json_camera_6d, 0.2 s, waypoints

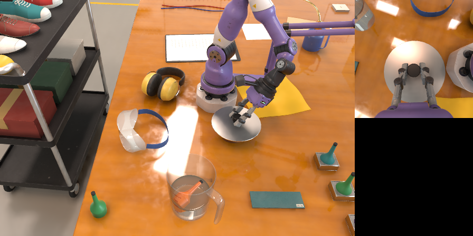R 181 1 961, -55 68 48, -25 -68 69, 26. Camera 762, 0 -71 -70
{"arm": {"position": [0.181, 0.001, 0.961], "rotation": [-0.796, -0.262, -0.545, -0.246, -0.683, 0.688], "gripper": 0.026}}

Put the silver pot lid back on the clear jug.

{"arm": {"position": [0.163, -0.040, 0.877], "rotation": [-0.741, -0.158, -0.653, -0.432, -0.632, 0.643], "gripper": 0.001}}
